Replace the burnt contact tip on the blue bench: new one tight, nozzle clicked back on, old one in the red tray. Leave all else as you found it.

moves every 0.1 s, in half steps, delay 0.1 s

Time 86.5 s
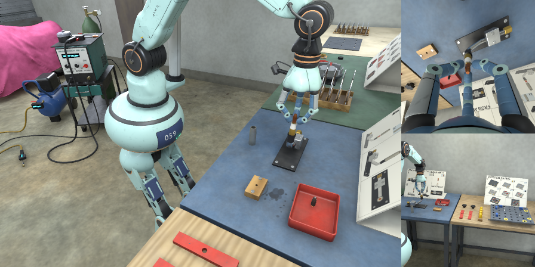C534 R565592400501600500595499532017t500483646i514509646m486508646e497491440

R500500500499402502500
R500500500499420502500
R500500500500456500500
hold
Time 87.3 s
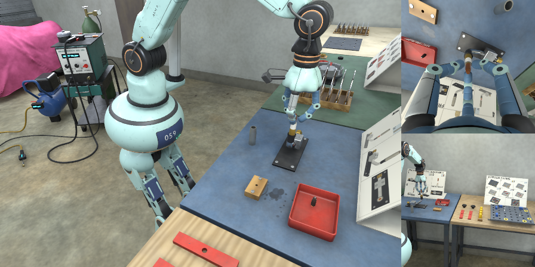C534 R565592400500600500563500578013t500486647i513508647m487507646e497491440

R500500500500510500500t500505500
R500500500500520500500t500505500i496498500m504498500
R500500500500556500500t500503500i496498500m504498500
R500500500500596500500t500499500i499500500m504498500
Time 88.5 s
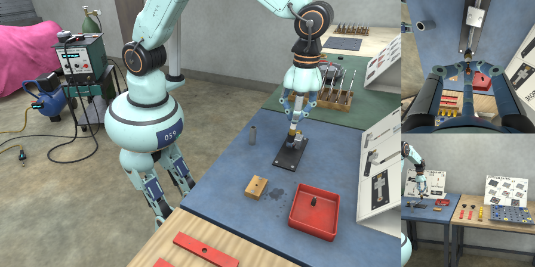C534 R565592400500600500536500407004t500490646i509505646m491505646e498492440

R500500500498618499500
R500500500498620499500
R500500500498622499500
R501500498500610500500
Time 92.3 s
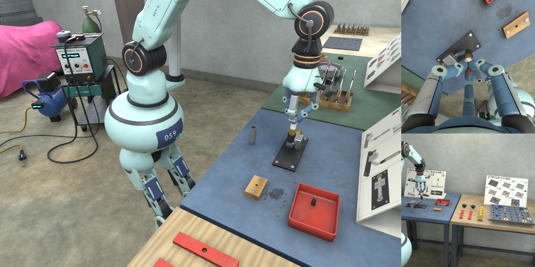C534 R565592400500600500401500515004t500490646i510503646m493507645e498492440

R499498497500506500500
R499498497500506500500
Rt501518489m516479483
hold
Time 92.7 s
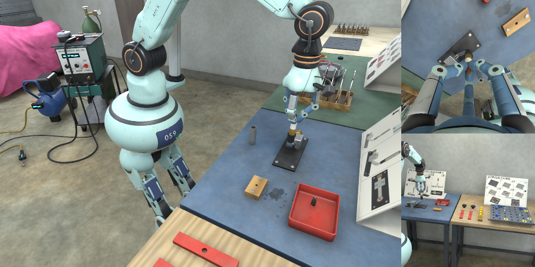C534 R565592400500600500402500519005t500490647i511503646m493507646e498492440

Rt501518489i473495483m516478483
hold
Rt501514493i481493489m515485488
R498500499t500505498i492499497m504494497
Rt500499500i501501500m499500500
Rt500497500i502502500m497501500
Rt500495499i504503499m495502499
Rt500483499i514510500m484507500
Rt500479499i516512500m479509500
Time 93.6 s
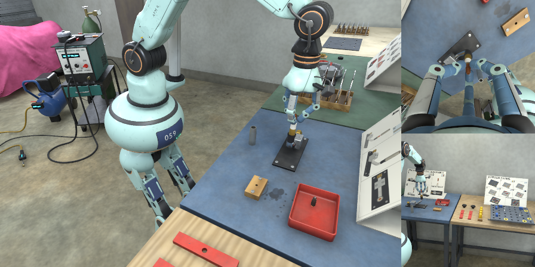C534 R565592400500600500402500519018t500482646i516507646m487510645e498492440

Rt500484500m484507501
Rt500493501m492503501
Rt500499501i502502501
hold
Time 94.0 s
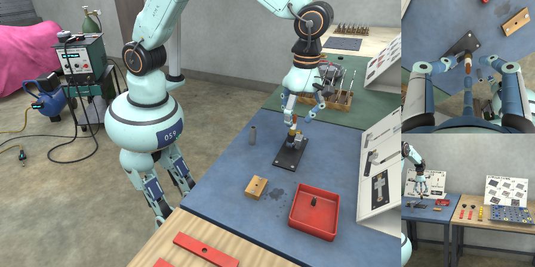C534 R565592400500600500402500519050t500467647i529516647m471516647e498492440

hold
R500498500
R500490500
R500476500
R497454505
R488440514
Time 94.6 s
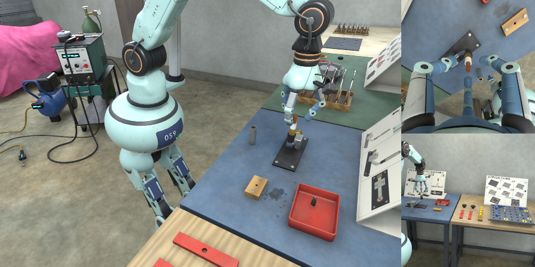C534 R565588400500600500402500519050t500467647i528516647m471516647e496490441

R464450539500496500500
R442472565500494500500
R430492580500494500500
R431512579501494503500
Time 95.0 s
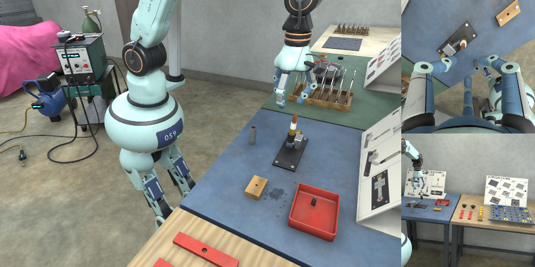C534 R555580410501600500401501516050t500467647i528516647m471516647e484481450

R440542568501494503500
R451570556502494501500
R468588537502494501500
R482596519
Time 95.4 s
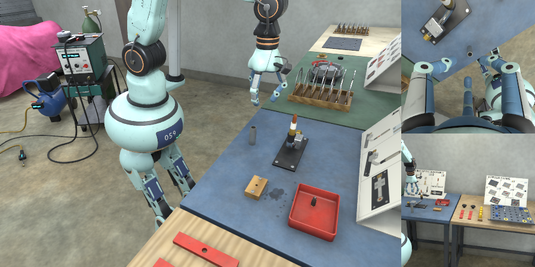C534 R543590424500600500401500512050t500467647i528516647m471516647e480478454

R493588507
R498566503
R499540502
R500522500
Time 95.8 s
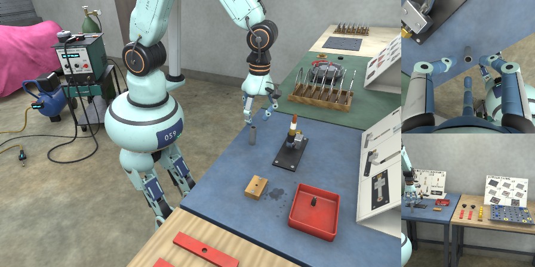C534 R541608425499600500401499511050t500467647i528516647m471516647e487482450

hold
R500502500
hold
hold
R500512500t500505500i495497500m505498500
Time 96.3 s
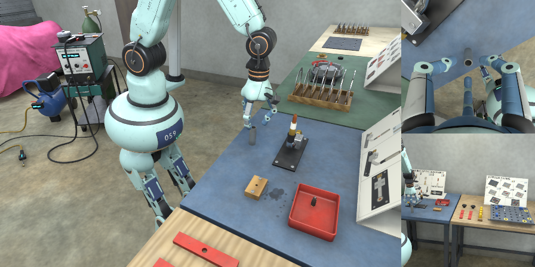C534 R541609425500600500401500511050t500467647i528516647m471516647e488483450

R501526498
R501538498t500505500i495497500m505497500
R500544500t500505500i495497500m505497500
R500540500t500505500i495497500m505497500
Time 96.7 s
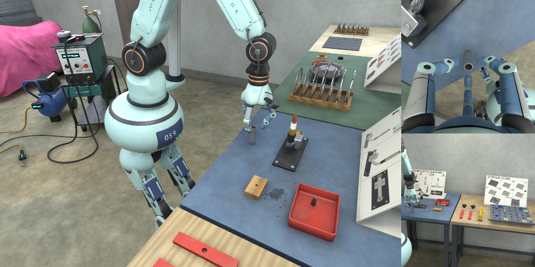C534 R542615425500600500401500511039t500473647i523514647m476514647e493486447

R500528500t500505500i495497500m505497500
R498516499t500505500i495497500m505497500
Rt500505500i495497500m505497500
R500500500t500505500i495497500m505497500
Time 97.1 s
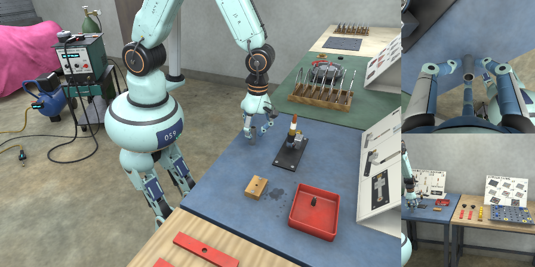C534 R541620425500600500401500511024t500480647i517510647m482510647e495488446

Rt500505500i495497500m505497500
Rt500503500i499499499m501500499
Rt500506497i491495495m508495495
Rt500511494i484491490m515491491
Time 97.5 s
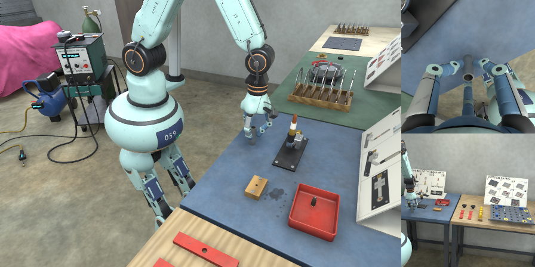C534 R542620425500600500401500511021t500482647i516509648m484510647e495488446

Rt500515492i479488487m520488488
hold
R500496500
R500482500
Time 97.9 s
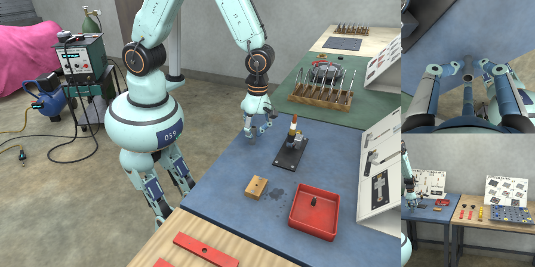C534 R542620425500600500401500511018t500483646i514508646m485509646e495487446

R500464500
R500438500
R500414500
R499402502
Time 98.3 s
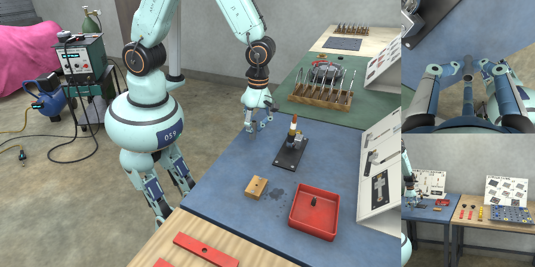C534 R542610425500600500401500511018t500483646i514508646m485509646e487482450

R500398500
R504396493
R511398488
R521404476
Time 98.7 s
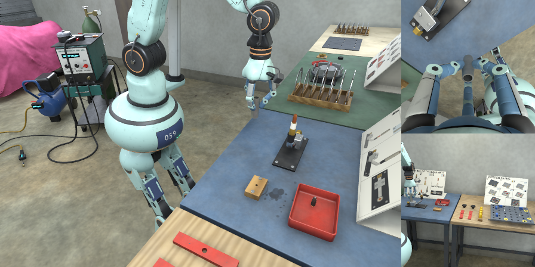C534 R542588424500600500401500511018t500483646i514508646m485509646e476477456

R533414462
R548442446
R562470433
R569490426
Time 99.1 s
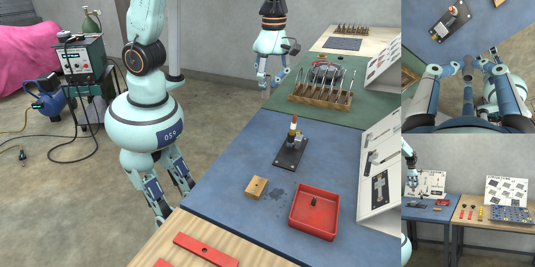C534 R551572415500600500401500511018t500483646i514508646m485509646e481479452

R566502426
R549516444
R534524460i480490489
R518520481
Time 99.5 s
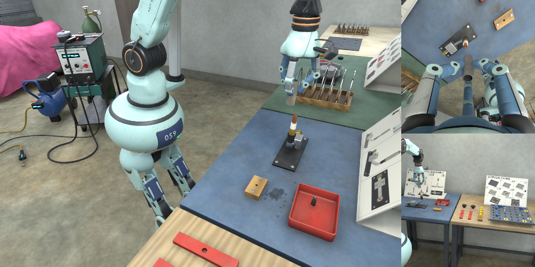C534 R563573402499600501401499511018t500483646i514508646m485509646e493487443

R506512494
R500506500
hold
hold
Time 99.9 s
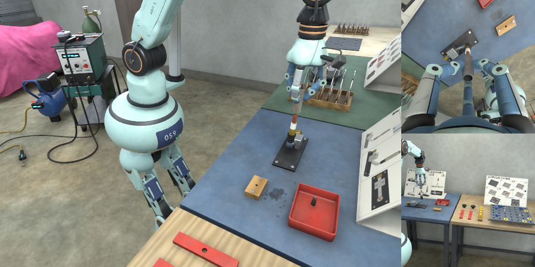C534 R565576400500600500401500511018t500483646i514508647m485509646e494488443

hold
R500514500499500497500
R500526500
R498534499
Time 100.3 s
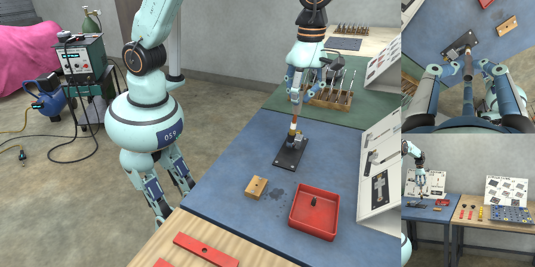C534 R565579400501600500401501511018t500483646i514508647m485509646e494488442

R500536500
R500538500
R500536500
R500532500
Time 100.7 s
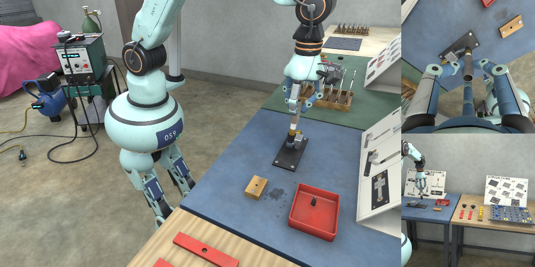C534 R565586400501600500401501511018t500483646i514508647m485509646e496490441

R500528500
R500524500
R500522500
R500520500
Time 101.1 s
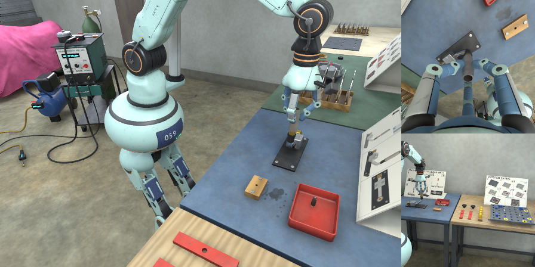C534 R565592400501600500401501511018t500484646i514508647m485509646e497491440

R500524500
R500524500
R500524500m519490490
R500522500
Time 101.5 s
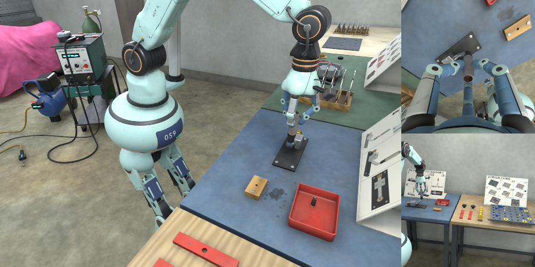C534 R565595400501600499401501511017t500484646i514509646m485509646e498492440

hold
hold
R500506500
R500500500
R500498500
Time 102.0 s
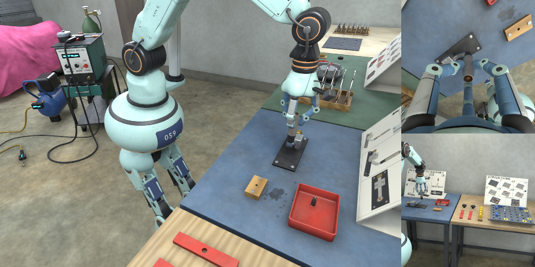C534 R565595400501600500401501511017t500484646i514509646m485509646e498492440

R500496500
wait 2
Rt500511495i485492492m515492492
Rt500504499i495497498m505497498
Rt500499500i501500500m499500500
Rt500497500i503502500m497502500
R500500500t500495499i504503499m496502499
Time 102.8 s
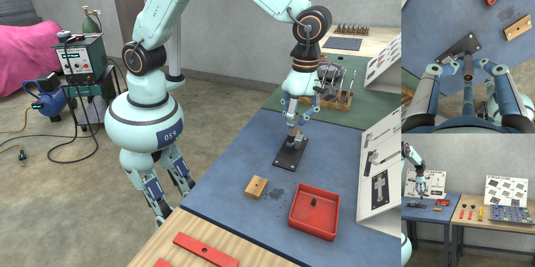C534 R565594400501600500401501511022t500481647i516510647m483510647e498492440

Rt500483499i515509499m486508499
Rt500477500i521512500m480511500
Ri517509500
Rm491505500
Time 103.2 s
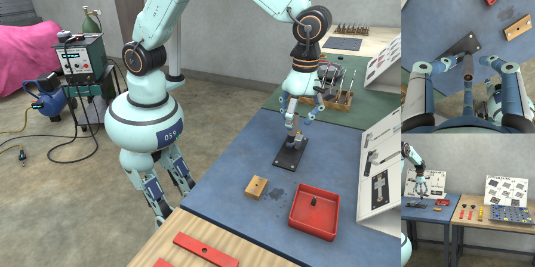C534 R565594400501600500401501511066t500459646i535521647m465520647e498492440

hold
Rm499501500
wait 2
R500492500
R500480500501500503500
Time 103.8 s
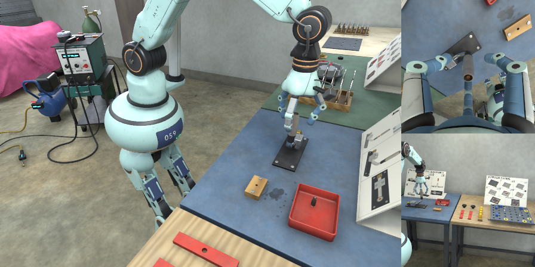C534 R565594400501600500401501511069t500457646i537521647m463521647e498492440

R500462500
R499446502
R495428504
R489416505
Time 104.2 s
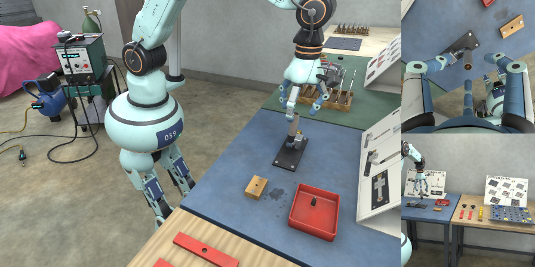C534 R564580400500600500401500511069t500457646i537521647m463521647e495489442

R477410513
R464416524
R457426529
R458436527
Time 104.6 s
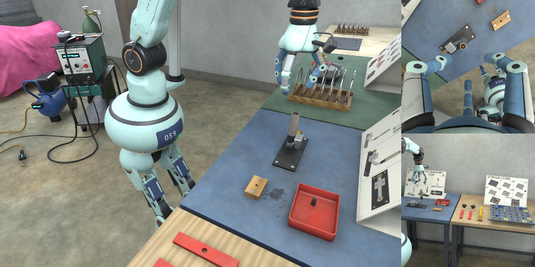C534 R557564404500600500401500511069t500457646i537521647m463521647e485482448

R466452523
R477468516
R490486508
R496496502
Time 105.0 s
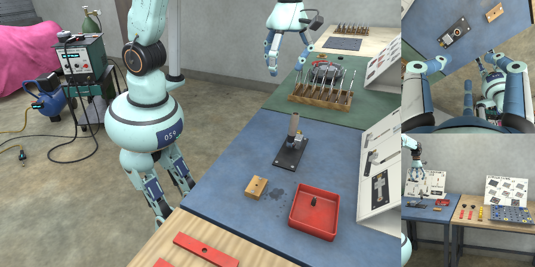C534 R552557408500600500401500511069t500457646i537521647m463521647e479478452

hold
hold
hold
hold
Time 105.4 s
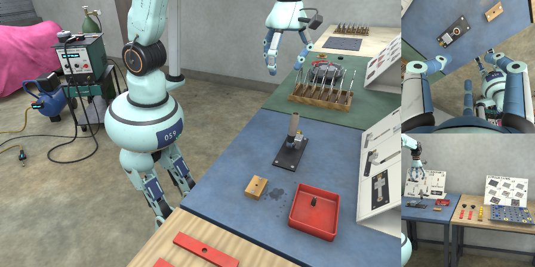C534 R552557408500600500401500511069t500457646i537521647m463521647e479478452

hold
hold
hold
hold
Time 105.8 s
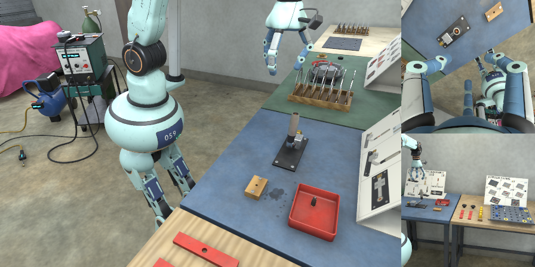C534 R552557408500600500401500511069t500457646i537521647m463521647e479478452

done
